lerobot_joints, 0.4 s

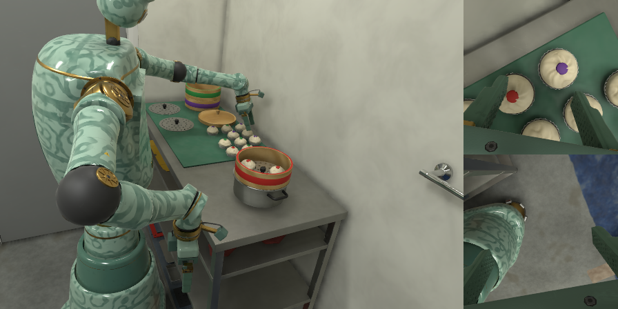R joints 46 91 -83 134 79 -72 71, 239 -380 892, -1 0 -100, 1 -100 0, 110. L joints 64 51 -61 62 101 -76 0, 598 429 947, 33 -17 -93, -44 -90 1, 72. Torso joints 392. Base. Camera 176 -1009 1579, 21 86 -47, 98 -18 10
{"right_j1.pos": 45.9, "right_j2.pos": 90.6, "right_j3.pos": -83.2, "right_j4.pos": 133.5, "right_j5.pos": 78.8, "right_j6.pos": -71.9, "right_j7.pos": 70.7, "right_grip.pos": 100, "left_j1.pos": 64.2, "left_j2.pos": 51.3, "left_j3.pos": -61.2, "left_j4.pos": 61.9, "left_j5.pos": 101.3, "left_j6.pos": -76.3, "left_j7.pos": 0.1, "left_grip.pos": 65, "t1.pos": 391.8, "forward.pos": 0.0, "left.pos": 0.0, "turn_left.pos": 0.0}

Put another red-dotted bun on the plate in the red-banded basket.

{"right_j1.pos": 45.9, "right_j2.pos": 90.6, "right_j3.pos": -83.2, "right_j4.pos": 133.5, "right_j5.pos": 78.8, "right_j6.pos": -71.9, "right_j7.pos": 70.7, "right_grip.pos": 100, "left_j1.pos": 63.7, "left_j2.pos": 50.4, "left_j3.pos": -59.4, "left_j4.pos": 54.2, "left_j5.pos": 102.6, "left_j6.pos": -75.7, "left_j7.pos": -8.0, "left_grip.pos": 65, "t1.pos": 391.8, "forward.pos": 0.1, "left.pos": -0.2, "turn_left.pos": 0.0}
